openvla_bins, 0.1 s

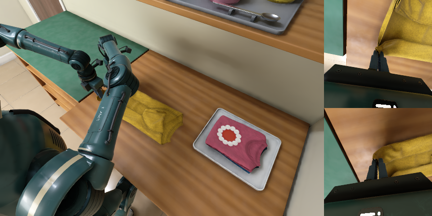R -215 -152 882, 6 59 81, 81 44 -38, 6. L -301 -64 820, 7 57 82, 81 44 -37, 4. Base. Camera 1492, -1 -59 -81

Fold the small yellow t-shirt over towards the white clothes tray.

129 127 126 128 128 128 17 129 127 126 128 128 128 3 128 128 128
